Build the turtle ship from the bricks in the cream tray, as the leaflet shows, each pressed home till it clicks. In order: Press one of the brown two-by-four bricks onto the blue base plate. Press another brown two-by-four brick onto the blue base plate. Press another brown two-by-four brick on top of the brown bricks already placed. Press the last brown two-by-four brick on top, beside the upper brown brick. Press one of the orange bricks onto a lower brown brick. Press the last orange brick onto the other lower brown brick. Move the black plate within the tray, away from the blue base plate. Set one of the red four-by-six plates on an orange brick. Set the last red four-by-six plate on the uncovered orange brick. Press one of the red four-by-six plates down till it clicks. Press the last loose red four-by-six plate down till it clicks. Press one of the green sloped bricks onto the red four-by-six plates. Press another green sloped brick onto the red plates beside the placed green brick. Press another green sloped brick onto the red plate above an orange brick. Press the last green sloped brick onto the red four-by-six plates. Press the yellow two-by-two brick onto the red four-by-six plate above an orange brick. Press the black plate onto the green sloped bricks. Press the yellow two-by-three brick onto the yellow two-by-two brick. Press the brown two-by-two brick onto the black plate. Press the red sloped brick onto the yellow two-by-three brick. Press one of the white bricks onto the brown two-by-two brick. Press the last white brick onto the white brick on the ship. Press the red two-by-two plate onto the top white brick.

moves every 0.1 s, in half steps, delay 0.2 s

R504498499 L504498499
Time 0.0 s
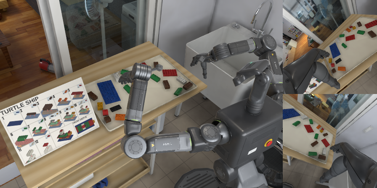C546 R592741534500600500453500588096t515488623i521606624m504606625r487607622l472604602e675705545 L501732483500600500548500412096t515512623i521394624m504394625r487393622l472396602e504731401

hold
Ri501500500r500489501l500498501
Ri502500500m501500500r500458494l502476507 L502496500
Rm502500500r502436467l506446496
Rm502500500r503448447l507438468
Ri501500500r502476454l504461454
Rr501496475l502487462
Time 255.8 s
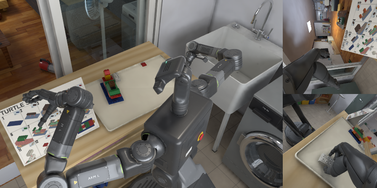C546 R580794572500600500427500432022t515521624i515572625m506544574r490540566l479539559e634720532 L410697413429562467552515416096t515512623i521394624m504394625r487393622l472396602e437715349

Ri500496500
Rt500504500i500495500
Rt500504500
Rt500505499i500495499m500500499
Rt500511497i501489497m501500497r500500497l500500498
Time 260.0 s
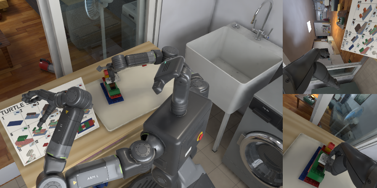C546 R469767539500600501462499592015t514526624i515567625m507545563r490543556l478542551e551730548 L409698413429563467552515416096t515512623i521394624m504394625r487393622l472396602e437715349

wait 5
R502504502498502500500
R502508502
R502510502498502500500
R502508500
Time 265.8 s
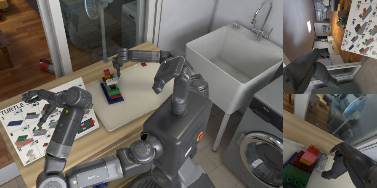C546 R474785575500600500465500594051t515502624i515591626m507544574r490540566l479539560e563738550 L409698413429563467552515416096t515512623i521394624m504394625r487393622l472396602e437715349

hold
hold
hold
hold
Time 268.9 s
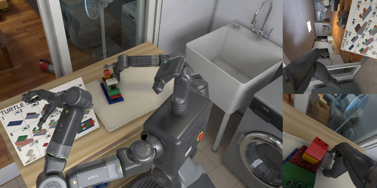C546 R474794575500600500465500594039t515509624i515583625m507544572r490540564l479539558e562741550 L409698413429563467552515416096t515512623i521394624m504394625r487393622l472396602e437715349

R502476498m500500497r500500497l501501498
R501456496500498500500m500500497l500500498
R501442494500494500500i502482498m500500497r500500497l500500498
R500424488500484500500
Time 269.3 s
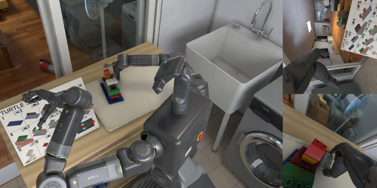C546 R474788574500600500464500593039t515510624i515583625m507544568r490540561l479540555e562739550 L409698413429563467552515416096t515512623i521394624m504394625r487393622l472396602e437715349

R498410478500472500500m500500497r500501497l500501498e518460511
R497402464500452500500e527456511
R495404452500436500500m500500497r500501498l500501498e533458510
R493412442498424500500
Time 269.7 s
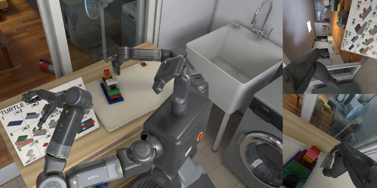C546 R473772569500600500444500583039t515510624i515583625m507544565r490541558l479541553e565732552 L409698413429563467552515416096t515512623i521394624m504394625r487393622l472396602e437715349

R492426438498420500500
R492442436500418500500m500501499r499501499l500501499
R492454436500416502500
R494468436500416500500
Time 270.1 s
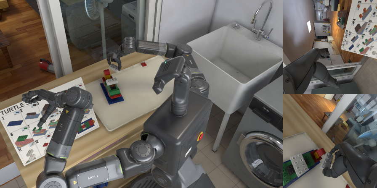C546 R471760559500600500413500549039t515510624i515583625m507544563r490541557l478541552e570727553 L409698413429563467552515416096t515512623i521394624m504394625r487393622l472396602e437715349

R494478436498416500500r500501499
R492490438498418500500
R492502440500422500500e477508496
R495518452500436500500e479512496
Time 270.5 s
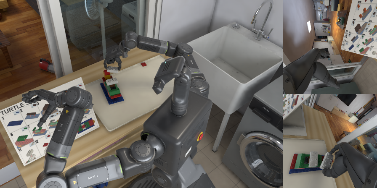C546 R470755547500600500400500496039t515510624i515583625m507545563r490542556l478542551e569728553 L409698413429563467552515416096t515512623i521394624m504394625r487393622l472396602e437715349

R497528462500452500500e481518496
R498530480500472500500e487518496
R500520490e498510498
R502510498
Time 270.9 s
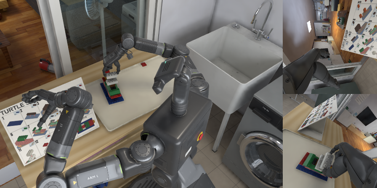C546 R469760539500600500407500462039t515510624i515583625m507545563r490542556l478542551e565731552 L409698413429563467552515416096t515512623i521394624m504394625r487393622l472396602e437715349

R504504499498500500500
hold
hold
hold
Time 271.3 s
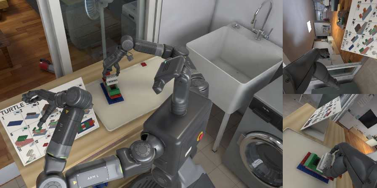C546 R469762539500600499408500462039t515510624i515583625m507545563r490542556l478542551e565731552 L409698413429563467552515416096t515512623i521394624m504394625r487393622l472396602e437715349

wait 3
R504504499
R506510499502500500500
R506514499
R506512499
hold
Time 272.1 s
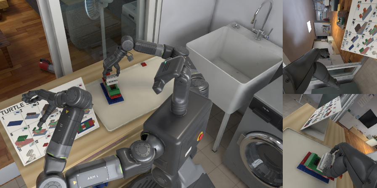C546 R469763539501600500408501462039t515510624i515583625m507545563r490542556l478542551e566732552 L409698413429563467552515416096t515512623i521394624m504394625r487393622l472396602e437715349

hold
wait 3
R502504500t502528495i503472495m500500501
R502510500t503538491i504462490
R504514499502500498500t503539490i504461490
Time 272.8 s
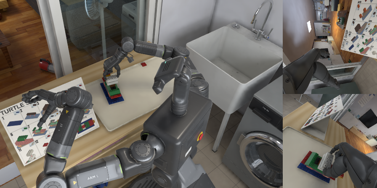C546 R469764539500600500408500462039t515511624i515583625m507545563r490542556l478542551e566732552 L409698413429563467552515416096t515512623i521394624m504394625r487393622l472396602e437715349

R504520499t503540489i504460489m500500499r500501500
R504524499
R504530501
R504532501
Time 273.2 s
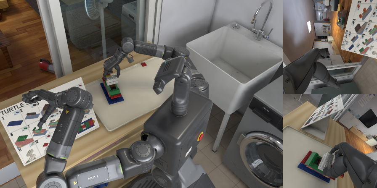C546 R469765539500600501408501462038t515511624i515583625m507545563r490543556l478542551e566733552 L410697413429563467552515416096t515512623i521394624m504394625r487393622l472396602e437715349

R505532503
R504532501
hold
hold
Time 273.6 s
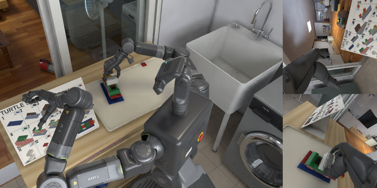C546 R469766539499600501407500462038t514511624i515583625m507545563r490543556l478542551e566733552 L410697412429562467552515416096t515512623i521394624m504394625r487393622l472396602e437715349

R504526501t504534493i504466492
R504518501499498496500t503530495i503470494
R504510501t503526496i503473496
R502506502498498498500t502524497i502475497
R502504502t502523497i503477497
R504502501t501522497i502478497
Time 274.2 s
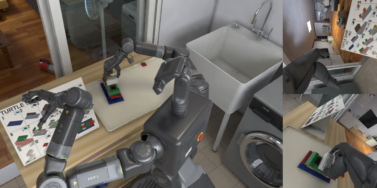C546 R469765539500600500408500461039t515511624i515583625m507545563r490543556l478542551e566733552 L409698413429563467552515416096t515512623i521394624m504394625r487393622l472396602e437715349

R504502499500500500500t501521498i502479498
R502500500t501520498
Ri502480498
Rt501519498
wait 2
R502498500t500510500i501490500
R502496500t500501500i500500501
R502494500t500499500i500501500
R502494500t500498500i500501500
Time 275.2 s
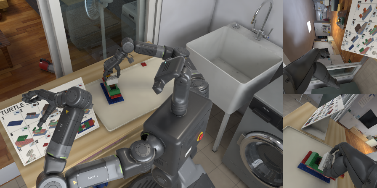C546 R470765539500600500408500461040t514510624i515584625m507545563r490543556l478542551e566733552 L409698413429563467552515416096t515512623i521394624m504394625r487393622l472396602e437715349

R502488500t500498500i500501500
R502482500t500497500i500502500
R502470500t500494500i500506500m500499504r500498503l501498502
R502464500i500504500m500499506r500497504l501498503
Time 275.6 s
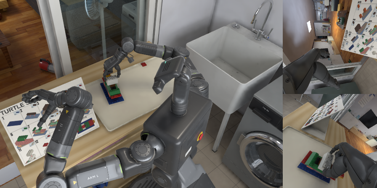C546 R470764539500600500408500461043t515508624i515586626m507545563r490543556l478542551e566732552 L409698413429563467552515416096t515512623i521394624m504394625r487393622l472396602e437715349

R502464500r500498507l501498506
R502474500m500500506
R502484500m500500506r500500504
Rr500500502l500500502
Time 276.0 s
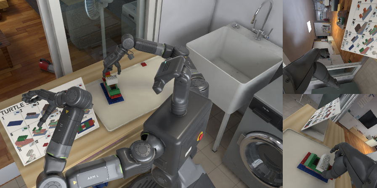C546 R470758539500600500408500461050t514503624i515591626m507544568r490540562l479539556e565730552 L409698413429563467552515416096t515512623i521394624m504394625r487393622l472396602e437715349

Rr500500502l500500502
Rr500500502
hold
Rm500500501
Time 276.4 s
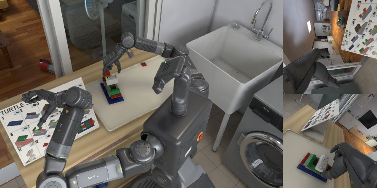C546 R469757539500600500408500461050t514502624i515591626m507544574r490540566l479539559e565730552 L409698413429563467552515416096t515512623i521394624m504394625r487393622l472396602e437715349

hold
R504500499
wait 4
Rt500499500i500502500
Rt500494500i500507500
Rt501489500i501512499
Rt501487499i501512498
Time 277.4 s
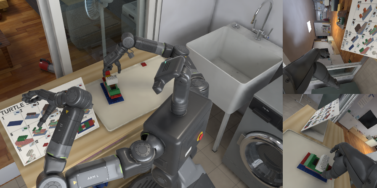C546 R470757539500600500408500461051t514502624i514592626m507544574r490540566l479539559e565730552 L409698413429563467552515416096t515512623i521394624m504394625r487393622l472396602e437715349

hold
hold
hold
hold
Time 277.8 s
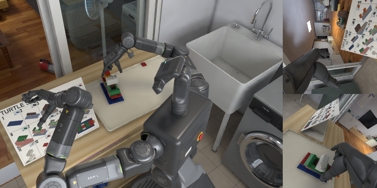C546 R470757539500600500408500461071t515489623i515605624m507544574r490540566l479539559e565730552 L409698413429563467552515416096t515512623i521394624m504394625r487393622l472396602e437715349

R507492505500508502500t500507501i500498501
R513484514500518502500t500513501i500492501
R522482530500536500500t500515500i500489501
R532488541500550500500t500512495i500488501
R541496553500566500500t499511489i499487492
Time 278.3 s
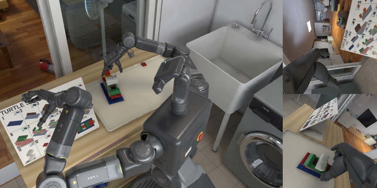C546 R471756541500600500405500468060t516497624i515600625m507544574r490540566l479539559e568729552 L409698413429563467552515416096t515512623i521394624m504394625r487393622l472396602e437715349

R547502562500576500500t500512484i500487487
R548506566500582500500t501510487i501488483
R548508566500582500500t501511492i501491489e543488500
R548510566500582500500t501510497i501490495
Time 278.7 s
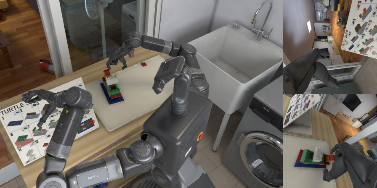C546 R478755552500600500401500512035t516513612i515581616m507544574r490540566l479539559e579728553 L409697413429562467552515416096t515512623i521394624m504394625r487393622l472396602e437715349

R548512568500584500500t500506499i501491499
R548516568500584500500t500502500i501495500
R548520566500584500500i500497500
R548522566500584500500i500499500
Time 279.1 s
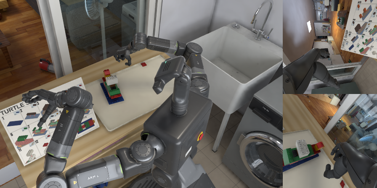C546 R487758565500600500422500562019t517523607i517570608m507544574r490540566l479539559e584727553 L409697413429562467552515416096t515512623i521394624m504394625r487393622l472396602e437715349

R548522568500584500500t500502500
R548524568500582500500t500501499i500497499m500500499e482500501
R548526568500584500500t501504498i501495498m500500498r500500498l500500499
R548528566502584500500t500501499i500499499m499500500r500499500l500500501
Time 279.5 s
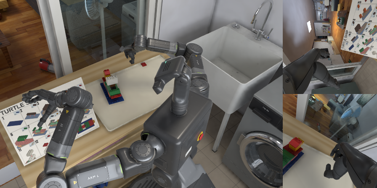C546 R497763580499600500473500596017t516524607i517568608m507544574r490540566l479539559e583728553 L409698413429562467552515416096t515512623i521394624m504394625r487393622l472396602e437715349

R548532566500584500500t501501500i500502500m500500501r500500501
R548536566500582498500t500500501m500500501r500500501l500500501
R548540568500582498500
R548546568500584500500e448512496
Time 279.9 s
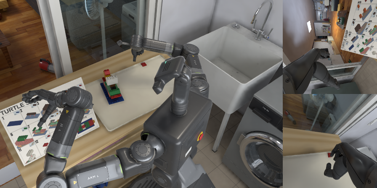C546 R505768592499600500521500598015t517526606i517567607m506544574r490540566l479539560e577730553 L409697413429562467552515416096t515512623i521394624m504394625r487393622l472396602e437715349

R548552566502582500500i500500501
R544562561502576500500
R539570554500568500500
R530568539500550500500
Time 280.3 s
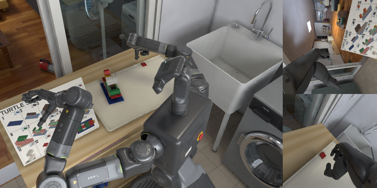C546 R513778605500600500569500572015t517526606i517568608m506544574r490540566l478539560e566733552 L409697413429562467552515416096t515512623i521394624m504394625r487393622l472396602e437715349

R521558524502532500500
R510540510502514500500
R505522503502506500500
R502508500
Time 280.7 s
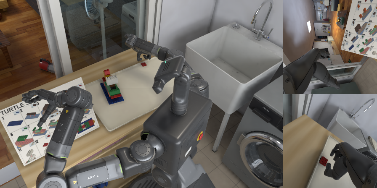C546 R518791612500600500588500548015t517526606i517568608m506544574r490540566l478539560e557737549 L409698413429563467552515416096t515512623i521394624m504394625r487393622l472396602e437715349

R502502500
hold
hold
hold
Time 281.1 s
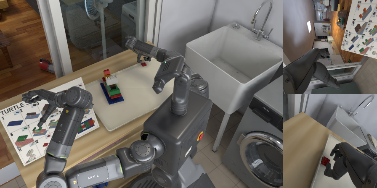C546 R519793613500600500588500547015t517526606i517568608m506544574r490540566l478539560e556738549 L409697413429562467552515416096t515512623i521394624m504394625r487393622l472396602e437715349

hold
hold
hold
R500496498
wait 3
R502506498
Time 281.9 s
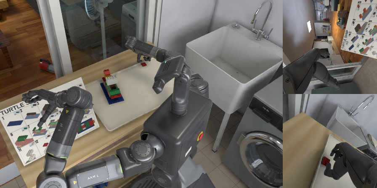C546 R518792613500600501588500547015t517526606i517568608m506544574r490540566l478539560e556738549 L409698413429563467552515416096t515512623i521394624m504394625r487393622l472396602e437715349

R502514498
R502526498
R502528498
R502524500
R500514500
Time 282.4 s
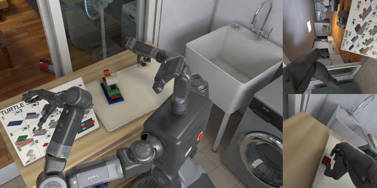C546 R518796612500600500588500547015t517526606i517568608m506544574r490540566l478539560e555740548 L409698413429562467552515416096t515512623i521394624m504394625r487393622l472396602e437715349

hold
hold
hold
Rt500503500i500497500
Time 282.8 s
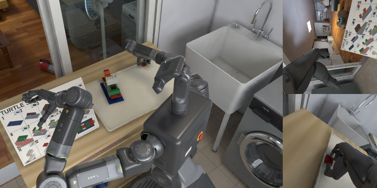C546 R518799612500600501588500547015t517526606i517568608m506544574r490540566l478539560e554741547 L409698413429563467552515416096t515512623i521394624m504394625r487393622l472396602e437715349

Rt500508500i500495500
Rt500510500i500495500
Rt501503500i501495500
Rt501498499i501497499
Rt500501497i501493496m500500498r500500498l501500498
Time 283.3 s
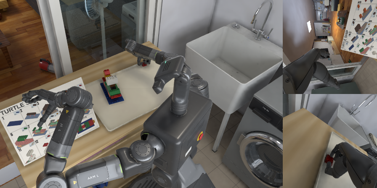C546 R518799612500600501588500547009t517531608i518565609m506544574r490540566l478539560e554741547 L409698413429563467552515416096t515512623i521394624m504394625r487393622l472396602e437715349

Rt500506496i501492495m500500497r500500497l501500497
R502498498t501509496i502491496m500500497
Rt501506498i501494498m500500497r500500497l501500497
Rt501503499i501496499m500500497r500500497
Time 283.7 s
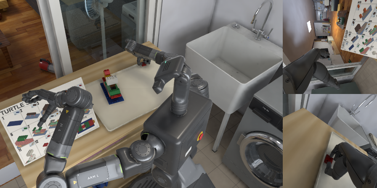C546 R518799612500600501588500547008t517530606i518562607m506544571r490540563l479539557e554741547 L409698413429563467552515416096t515512623i521394624m504394625r487393622l472396602e437715349

Rm500500497l500500498
Rm500500497r500500497l500500498
Rt500503498m500500497l500500498
hold
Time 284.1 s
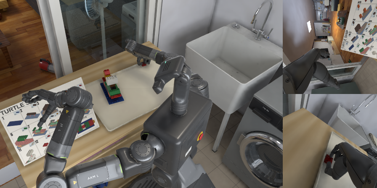C546 R518799612500600500588500547008t518530607i518562608m506544567r490540560l479539555e554741548 L409698413429562467552515416096t515512623i521394624m504394625r487393622l472396602e437715349

R502492500m500500497r500501498l500501498
R502484500
R499468496500498500500
R496454491498494500500m500501499r499501499l500501499
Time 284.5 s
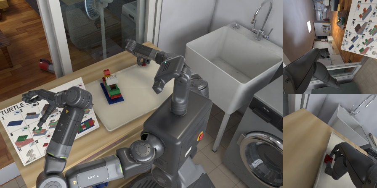C546 R518798612500600501588500547008t518531606i518562608m507544564r491541558l479540553e555740548 L409698413429563467552515416096t515512623i521394624m504394625r487393622l472396602e437715349

R490440482500490500500e525472513
R481428467500482500500e535472514
R468424449500472500500e537474513
R454422432500460500500t500503498i500495497r500501499e534478510
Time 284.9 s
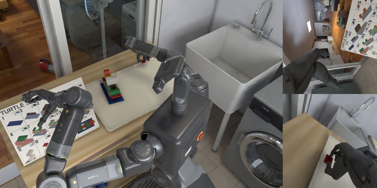C546 R516788609500600500585500552008t518531606i518562608m506545563r490541557l478541552e559736550 L409698413429562467552515416096t515512623i521394624m504394625r487393622l472396602e437715349

R445428417500452500500t500504498i500494497e528482507
R437432404498444500500t500505498i501493497e517484505
R431440395498440500500t500506497i501492496m500500499r500501499l500501499e509480504
R426446390500436500500t501507496i502491496e499466504
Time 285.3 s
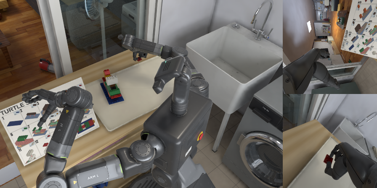C546 R506774595500600501566500575008t518531607i518562608m506545563r490542556l478541552e565732552 L409697413429562467552515416096t515512623i521394624m504394625r487393622l472396602e437715349

R423452387500436500500t501508496i502491495e488452502
R423460385498434500500e482456500
R425466386498434500500t500510496i502489495e475472497
R424472384498432500500t500508496i501491496e466484494
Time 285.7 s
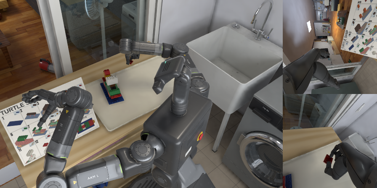C546 R492765573500600501529499596008t518531607i518562608m507545563r490543556l478542551e564725552 L409697413429563467552515416096t515512623i521394624m504394625r487393622l472396602e437715349

R424476384500434500500t500507497e460490492
R428482390500436500500t500504498i501494498e457492490
R434488403498444500500
R448496422498454500500i501494497
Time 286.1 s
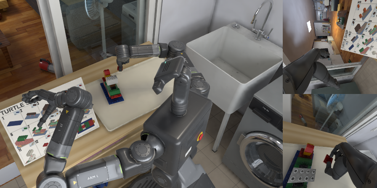C546 R478761551500600501485499599008t518531607i518562608m507545563r490543556l478542551e556722550 L409698413429563467552515416096t515512623i521394624m504394625r487393622l472396602e437715349

R468502449498470500500t500505498
R484508471500482502500t500504498m500500501r500500501
R493508487l501499501
hold
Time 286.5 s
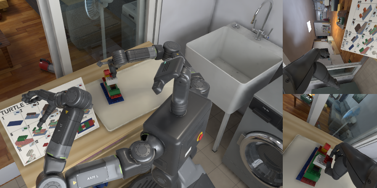C546 R470761539500600500462500592008t518530607i518562608m507545563r490543556l478542551e551723549 L409698413429563467552515416096t515512623i521394624m504394625r487393622l472396602e436715349

R502498500498500500500
hold
hold
hold
